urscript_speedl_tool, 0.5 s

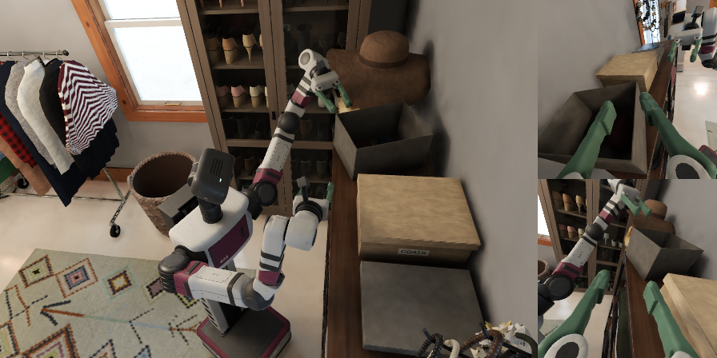R 77 701 647, 27 26 93, 96 1 -28, 54. L 174 625 933, 37 32 -87, -92 5 -38, 39. Camera 2193, -6 71 70, 100 9 0

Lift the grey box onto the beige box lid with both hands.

speedl(in_tool([-0.062, 0.000, 0.015, 0.00, 0.00, 0.00]), a=5) # right
rq_move(117) # right
speedl(in_tool([-0.061, 0.002, 0.019, 0.00, 0.00, 0.00]), a=5) # left
rq_move(157) # left
